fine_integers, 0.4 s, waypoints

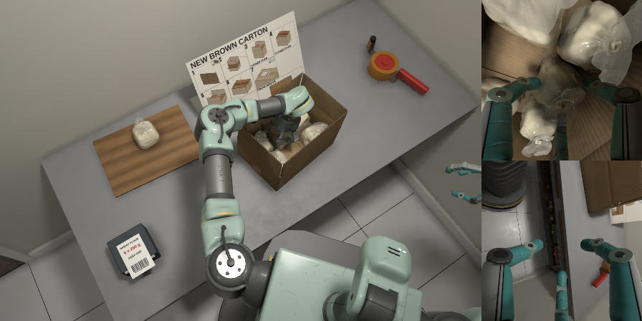R 518 -322 210, 11 63 -77, 92 22 32, 66, tips 0 -41 147, 36 21 147, -35 20 146. L 593 222 78, 10 16 -98, -49 87 10, 75, tips 0 46 146, 39 -22 146, -39 -23 146. Base. Camera -50 163 1252, 38 12 -92, 30 -95 0
51810,-32249,20982,-15585,-22140,-8933,6634,0,-4128,14662,3587,2095,14653,-3533,2020,14626,59251,22226,7766,-7504,29053,2032,7453,0,4594,14633,3895,-2243,14632,-3879,-2264,14630,0,0,0

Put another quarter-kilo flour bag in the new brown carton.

51805,-32259,20978,-15596,-22167,-8919,6667,0,-4097,14672,3620,2050,14645,-3538,2031,14619,59054,21961,15496,-7521,29041,2016,7338,0,4476,14676,3875,-2241,14626,-3838,-2257,14622,-9,3,1
